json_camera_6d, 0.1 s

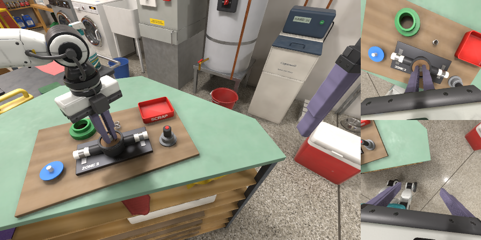R 279 15 276, 0 71 70, 100 5 -5, 128. L -207 48 490, 0 71 70, 64 -54 55, 11. Base. Camera 455, 0 -71 -70
{"right": {"position": [0.279, 0.015, 0.276], "rotation": [0.071, -0.701, 0.710, 0.997, 0.050, -0.050], "gripper": 0.128}, "left": {"position": [-0.207, 0.048, 0.490], "rotation": [-0.771, -0.448, 0.452, 0.637, -0.541, 0.549], "gripper": 0.011}, "base": [0.000, 0.000, 0.000]}

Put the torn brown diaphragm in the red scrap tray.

{"right": {"position": [0.279, 0.016, 0.276], "rotation": [0.071, -0.701, 0.710, 0.997, 0.050, -0.050], "gripper": 0.128}, "left": {"position": [-0.206, 0.036, 0.478], "rotation": [-0.771, -0.449, 0.452, 0.637, -0.542, 0.549], "gripper": 0.000}, "base": [0.000, 0.000, 0.000]}
